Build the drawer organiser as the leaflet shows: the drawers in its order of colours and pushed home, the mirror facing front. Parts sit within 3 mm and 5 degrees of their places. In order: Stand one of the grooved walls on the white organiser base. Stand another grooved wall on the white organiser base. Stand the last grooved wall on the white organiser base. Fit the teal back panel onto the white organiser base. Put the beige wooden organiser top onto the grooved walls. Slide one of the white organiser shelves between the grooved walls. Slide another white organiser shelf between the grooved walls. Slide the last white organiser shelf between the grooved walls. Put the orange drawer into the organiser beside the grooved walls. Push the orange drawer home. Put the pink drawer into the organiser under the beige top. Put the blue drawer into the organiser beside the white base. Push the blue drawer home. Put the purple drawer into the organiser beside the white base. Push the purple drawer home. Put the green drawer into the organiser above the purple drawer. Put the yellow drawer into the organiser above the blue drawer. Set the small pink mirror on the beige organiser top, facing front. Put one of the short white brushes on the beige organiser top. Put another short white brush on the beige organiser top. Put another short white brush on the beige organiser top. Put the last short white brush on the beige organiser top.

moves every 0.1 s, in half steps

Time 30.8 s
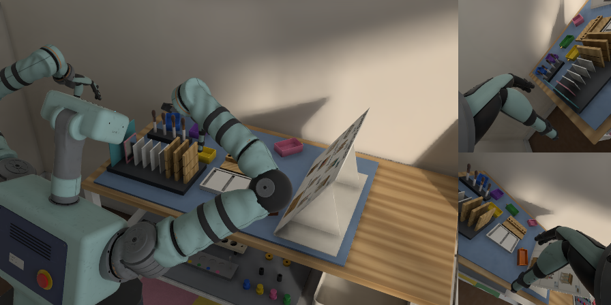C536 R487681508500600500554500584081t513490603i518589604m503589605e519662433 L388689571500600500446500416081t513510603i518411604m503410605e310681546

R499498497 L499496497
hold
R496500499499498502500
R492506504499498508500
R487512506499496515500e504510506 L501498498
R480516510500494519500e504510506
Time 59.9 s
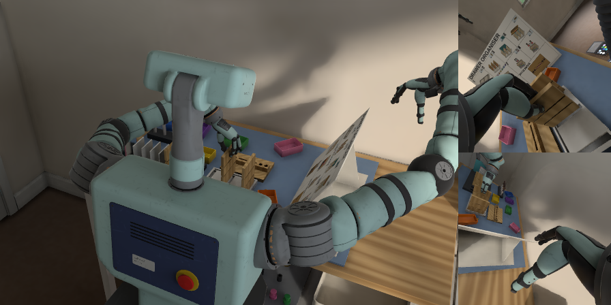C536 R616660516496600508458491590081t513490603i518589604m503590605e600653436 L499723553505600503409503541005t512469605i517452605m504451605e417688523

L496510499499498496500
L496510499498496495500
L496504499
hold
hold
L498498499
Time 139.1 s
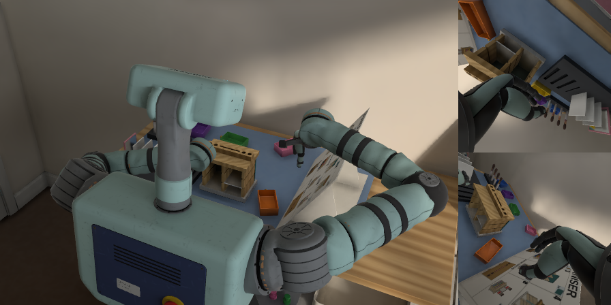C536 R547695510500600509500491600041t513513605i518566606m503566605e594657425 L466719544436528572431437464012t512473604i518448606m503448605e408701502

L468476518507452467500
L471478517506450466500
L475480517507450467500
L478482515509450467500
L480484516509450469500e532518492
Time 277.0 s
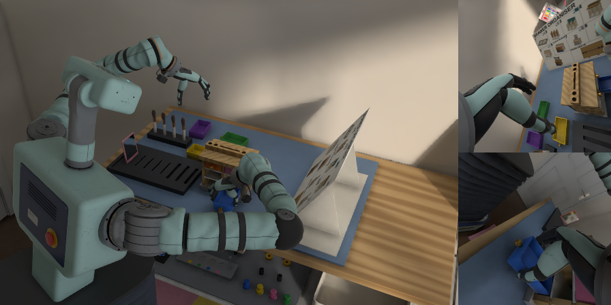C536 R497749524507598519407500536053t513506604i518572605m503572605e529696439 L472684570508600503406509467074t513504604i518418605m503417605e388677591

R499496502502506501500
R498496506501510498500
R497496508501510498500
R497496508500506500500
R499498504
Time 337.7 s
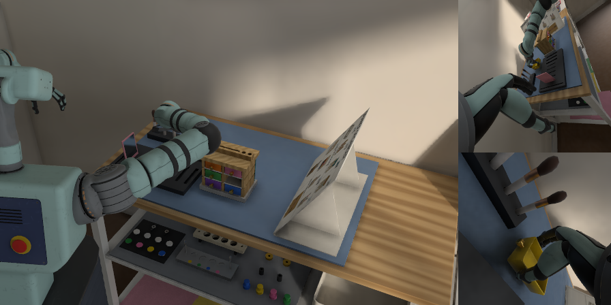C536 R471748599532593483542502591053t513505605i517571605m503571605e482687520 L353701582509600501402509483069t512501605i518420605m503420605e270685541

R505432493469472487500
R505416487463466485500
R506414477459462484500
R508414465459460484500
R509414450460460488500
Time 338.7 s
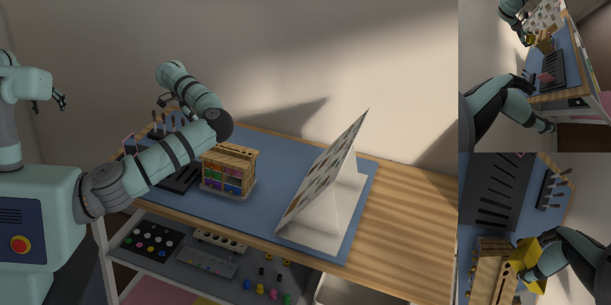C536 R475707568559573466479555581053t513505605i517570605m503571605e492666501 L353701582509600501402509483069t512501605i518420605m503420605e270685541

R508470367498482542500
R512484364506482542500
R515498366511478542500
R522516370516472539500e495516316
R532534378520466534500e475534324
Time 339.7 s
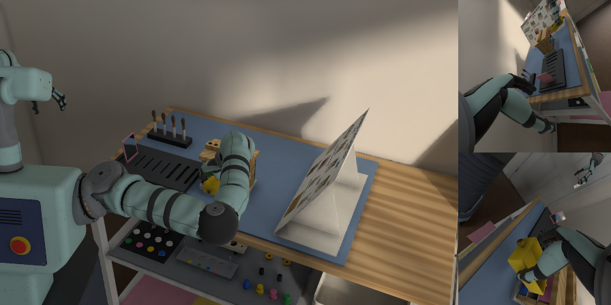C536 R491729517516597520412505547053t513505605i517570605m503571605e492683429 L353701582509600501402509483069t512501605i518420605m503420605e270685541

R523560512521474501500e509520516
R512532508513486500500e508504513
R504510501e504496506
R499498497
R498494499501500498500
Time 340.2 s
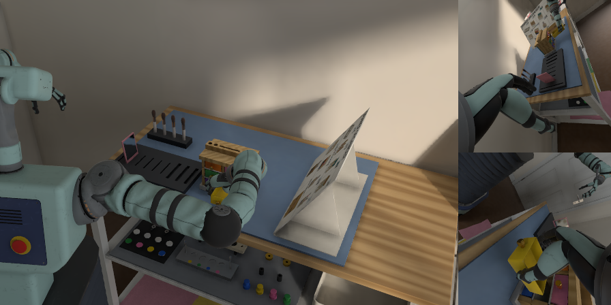C536 R494739520511594531407499536053t513505605i517570605m503571605e493686431 L353701582509600502402509483069t512501605i518420605m503420605e270685541

R498496499
hold
R499496502503500497500
R499498508511500493500
R500500511511500493500e501496503
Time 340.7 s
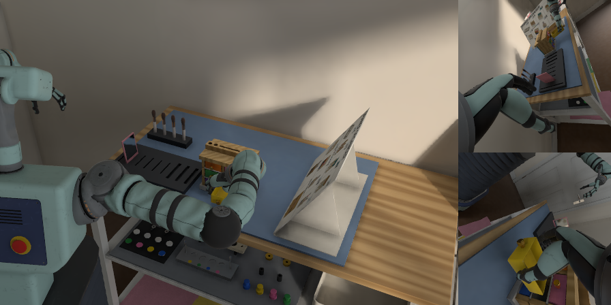C536 R495739521513593534407500536053t513505605i517570605m503571605e493687430 L354701582509600501402509483069t512501605i518420605m503420605e270685541

R504500512e507482515
R504500512e510486520
R504498512
R504496506
R504496499500502500500
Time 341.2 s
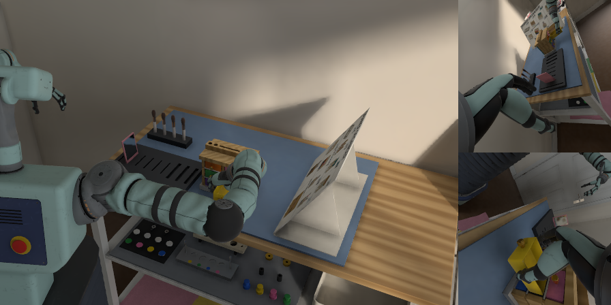C536 R496740525515592537407501536053t513505605i517570605m503571605e495684434 L354701582509600501402509483069t512501605i518420605m503420605e270685541

R502494501500504500500
R497494503501508498500
R495496507501510498500
R497496508502506501500
R498496506502504501500
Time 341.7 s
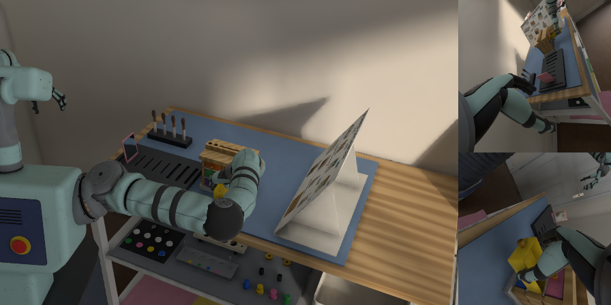C536 R497739526517592536409501541053t512505605i517570605m503571605e495683434 L353701582509600501402509483069t512501605i518420605m503420605e270685541

R497496501500502500500
hold
hold
R504496512
R512496527
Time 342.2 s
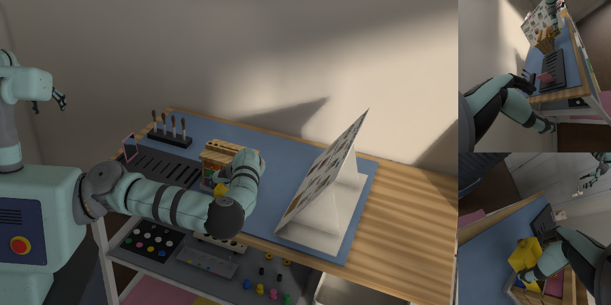C536 R497739528517592536409501542053t512505605i517570605m503571605e495683436 L353701582509600502402509483069t512501605i518420605m503420605e270685541

R512496532
R511496529
R510496520
R506494513
hold
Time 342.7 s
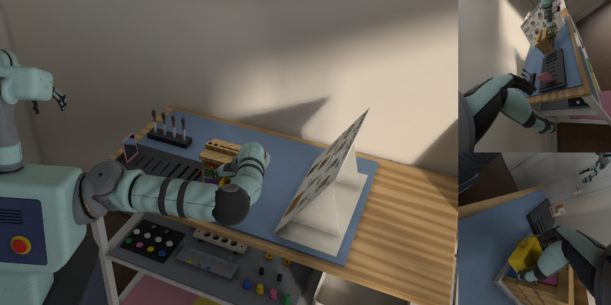C536 R501739535517592536409501542053t512505605i517570605m503571605e498681443 L354701582509600501402509483069t512501605i518420605m503420605e270685541

R498496499
hold
hold
Rt500513499i501492499m500496499
Rt500504500i500497500m500499500
Rt500499500i500501500m500501500
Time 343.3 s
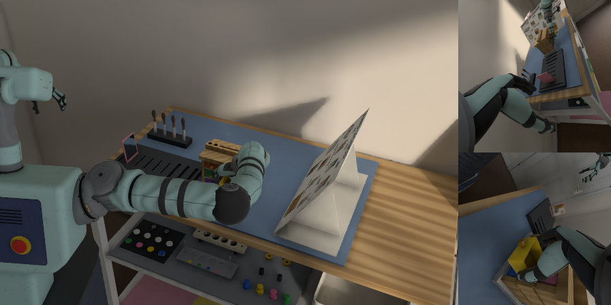C536 R501739535517592536409501542055t512504605i518571605m503572605e498681444 L354701582509600501402509483069t512501605i518420605m503420605e270685541

Rt500499500i499501500m500501500
Rt500499500i500502500m500502500
Rt500498500i500502500m500503500
Rt500495500i500507500m500507500
Rt500495500
Rt500498500i500505500
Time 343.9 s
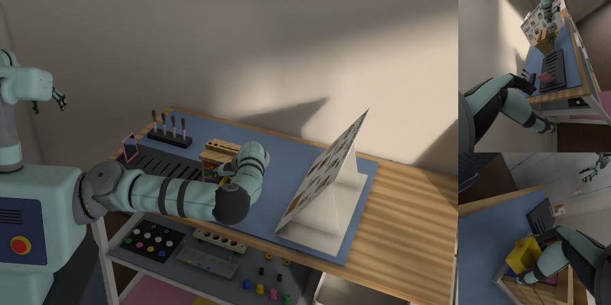C536 R501739535517592536409501542066t512499605i517578605m503578605e498681443 L354701582509600501402509483069t512501605i518420605m503420605e270685541

hold
R496496494
R487496472
R477496452
R476498449500502500500
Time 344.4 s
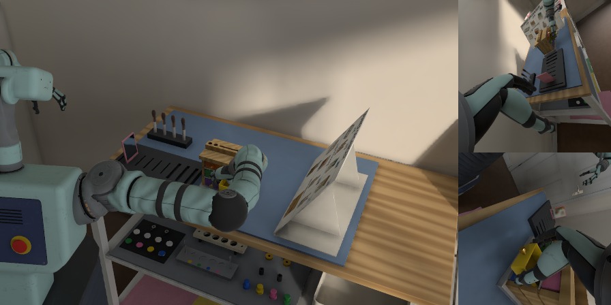C536 R498739530518592536409501542068t512499605i517579605m503579605e496682437 L354701582509600501402509483069t512501605i518420605m503420605e270685541

R481500457500502500500
R492502468502504501500
R506504477503506499500
R519506483503508499500e494492492
R524506492503510499500e499482502
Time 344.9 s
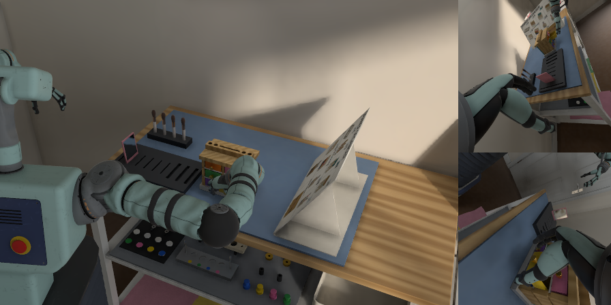C536 R498741522520591537412501547068t512499605i517579605m503579605e492683429 L354701582509600501402509483069t512501605i518420605m503420605e270685541

R524502517503512497500e510478525
R520498539503512497500
R517496542503510497500
R513494536503508497500
R510496525503504499500
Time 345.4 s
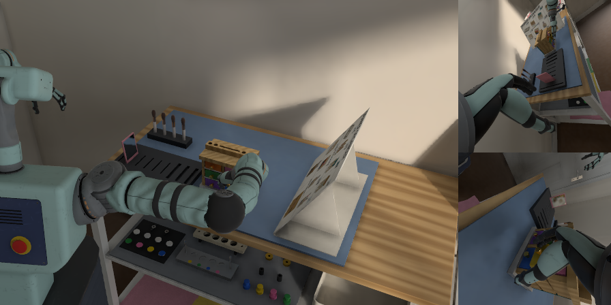C536 R504742530526589537417501555068t512499605i517579605m503580605e495679436 L354701582509600501402509483069t512501605i518420605m503420605e270685541

R507496517
hold
R496496499
R490496481
R485492465
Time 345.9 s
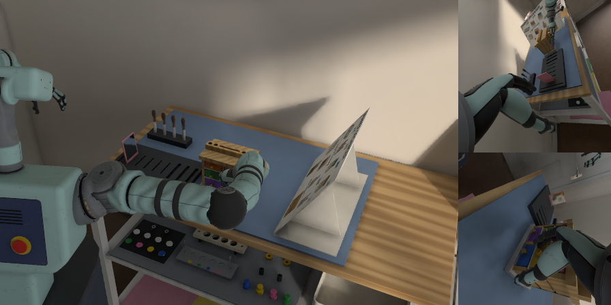C536 R505742532526589537417501556068t512499605i517579605m503579605e496679437 L354701582509600501402509483069t512501605i518420605m503420605e270685541

R482472460
R484456467
R490468480
hold
hold
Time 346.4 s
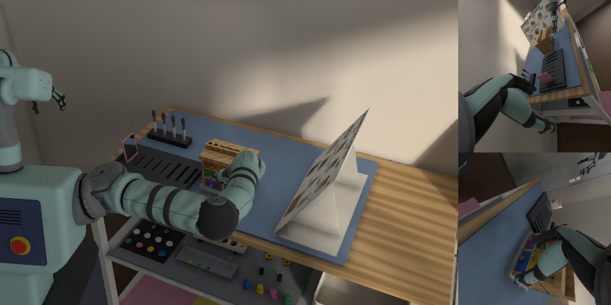C536 R502736525526589537417501556068t512499605i517579605m503580605e492678429 L353701582509600501402509483069t512501605i518420605m503420605e270685541

hold
R478492501497500501500t500502500i500498500m500497500
R453486507495498502500t500508500i500492500m500491500
R426480523492496506500t500511500i500488500m500488500
R405476541489496507500t500511500i500489500m500488500
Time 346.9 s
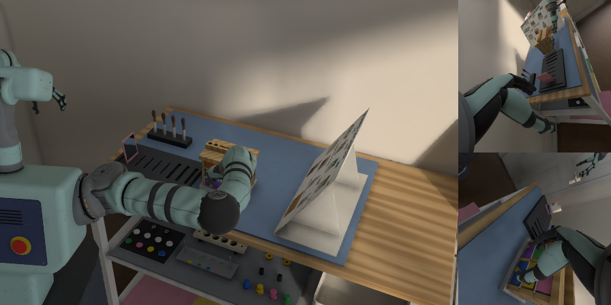C536 R495734526524591535416501555059t512503605i517575605m503574605e493675432 L354701582509600502402509483069t512501605i518420605m503420605e270685541

R395476557487496508500t500511500i500489500m500488500
R394476567488494509500t500510500i500488500m500488500
R394474573488494509500t500510500i500488500m500489500
R395474575488494509500t500510500i500494500m500495500
R396476578488494509500t500504500i500496500m500497500
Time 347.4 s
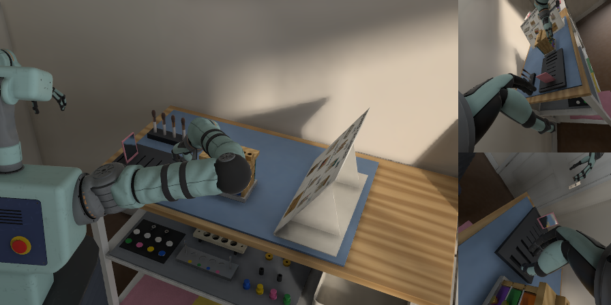C536 R463728547515596523414502550024t512520605i517556606m503556605e500668459 L354701582509600501402509483069t512501605i518420605m503420605e270685541

R398478581488496509500t500504500
R399480583488496509500t501503499i500496499m500498500e483496640
R399480583488494509500t500502500i500499500m500499500e466490639
R399482581488494509500e452490631
R401488582488496509500
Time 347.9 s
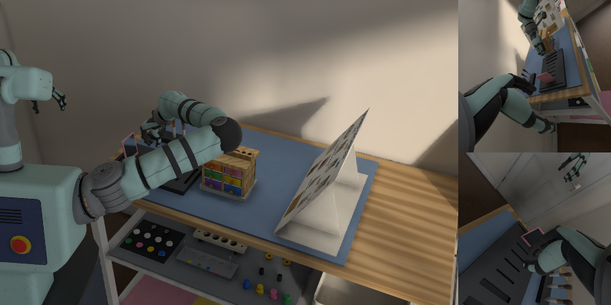C536 R435724570506599510411501546018t513524605i517554605m503554605e494667497 L353701582509600501402509483069t512501605i518420605m503420605e270685541

R406498581489496507500
R414506576491496507500
R436512556494496506500
R460512535498498506500
R482506515
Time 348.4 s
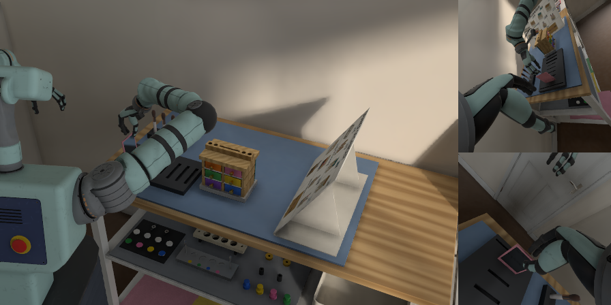C536 R415726587500600500409500542018t513524605i517554606m503554605e479671520 L353702582509600501402509483069t512501605i518420605m503420605e270685541

R497500503502500501500
R503496499
hold
hold
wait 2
R503496499
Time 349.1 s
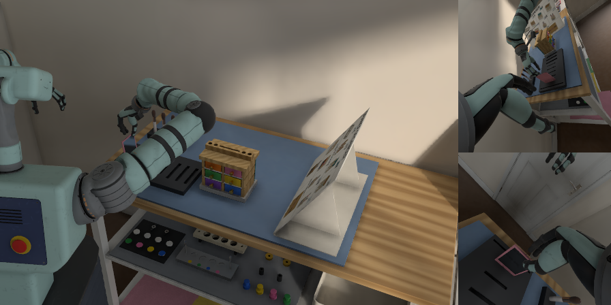C536 R414727588499600501409499542018t513524605i517554606m503554605e478671521 L353701582509600501402509483069t512501605i518420605m503420605e270685541

hold
hold
hold
R491506501495500490500
R484516503491500482500
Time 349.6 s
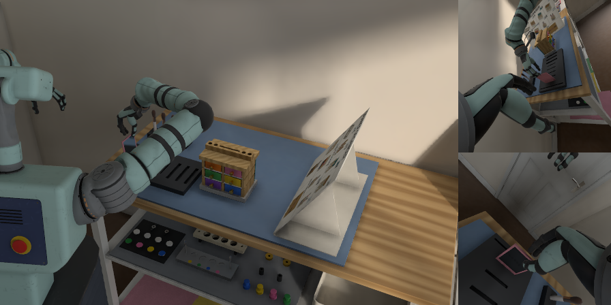C536 R414728589504600498409505542018t513524605i517554606m503554605e477671522 L353701582509600501402509483069t512501605i518420605m503420605e270685541

R489526502494500487500
R496534499e486512514
R501530498
R499518496
R499508496
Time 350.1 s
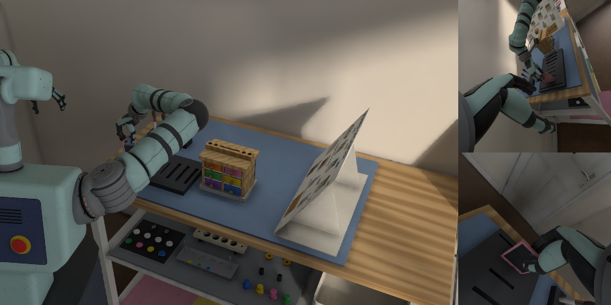C536 R413736589508600496410509542018t513524605i517554606m503554605e473672525 L353701582509600501402509483069t512501605i518420605m503420605e270685541

hold
hold
hold
Rt500504500i500496500m500497500
Rt500506500i500494500m500495500
Rt500506500i500494500m500495500
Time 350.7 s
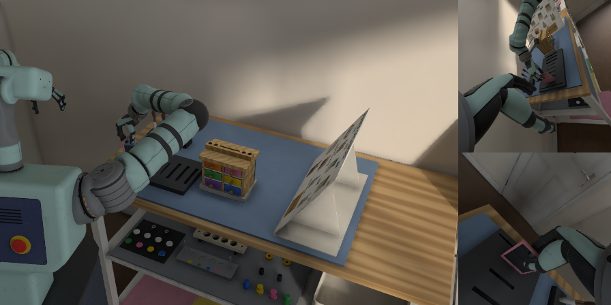C536 R413736589508600496410509542013t513527605i517551606m503552605e473673525 L353701582509600501402509483069t512501605i518420605m503420605e270685541

Rt500506500i500494500m500495500
Rt500506500i500494500m500495500
Rt500506500i500493500m500495500
Rt500501499i500498499m500495500
R501498498t500505498i500495498m500499499
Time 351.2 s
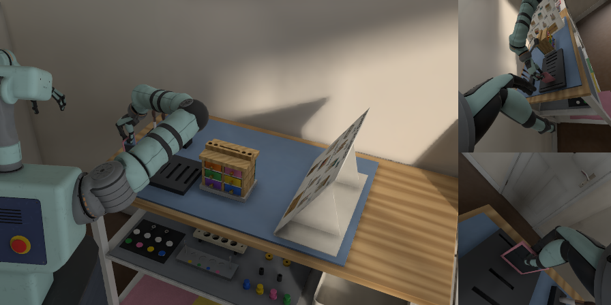C536 R413736589508600496410509542002t512530606i517544606m503545606e473673525 L353701582509600501402509483069t512501605i518420605m503420605e270685541

Rt501510497i500494498m500499499
Rt502516494i500494497m500499498
Rt502517494m500498498
R501496498t501515495i499494497m500498499
R501492498t501514495
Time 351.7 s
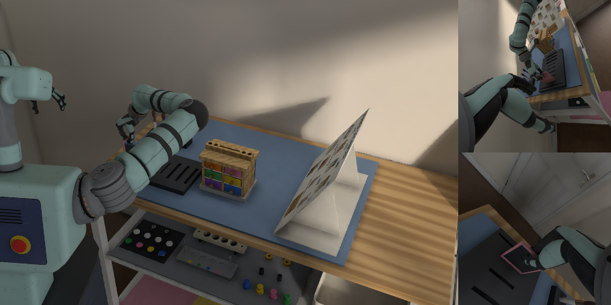C536 R413736589508600496410509542001t513531605i518543606m503545605e473673525 L353701582509600501402509483069t512501605i518420605m503420605e270685541

R499486497
R499480497
R499476496
R501472496501502498500
R508466496501510498500
